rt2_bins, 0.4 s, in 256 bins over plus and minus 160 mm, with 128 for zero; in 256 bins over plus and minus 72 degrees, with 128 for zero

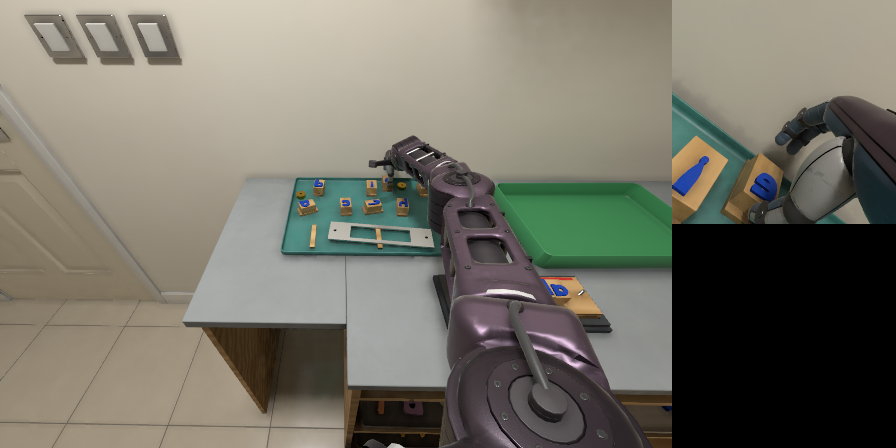R 594 -616 49, 18 -14 -97, 75 -62 23, 52, tips 12 7 105, 20 72 106, 6 72 106, -8 34 55, -18 33 50. Base. Head -37 43. Camera 117 -54 517, 58 -44 -68, -60 -80 0

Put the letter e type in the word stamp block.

0 128 128 115 128 128 128 90 128 128 128 128 128 128 128 128 128 128 128 128 128 128 128 128 128 128 128 128
